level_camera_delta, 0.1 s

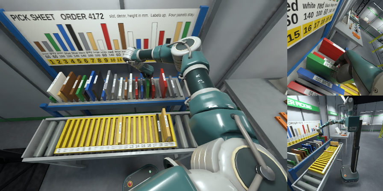R 27 523 576, -1 99 11, 100 1 5, 4, tips 15 33 123, 16 59 125, 6 44 70, -9 40 62, -21 39 56. Base. Head -26 52. Camera 1575, 0 79 61, 100 0 0

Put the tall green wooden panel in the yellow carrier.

R502479461499500500496t505536482i508466480m500500497r500500497l500500499 B500500500 E501499
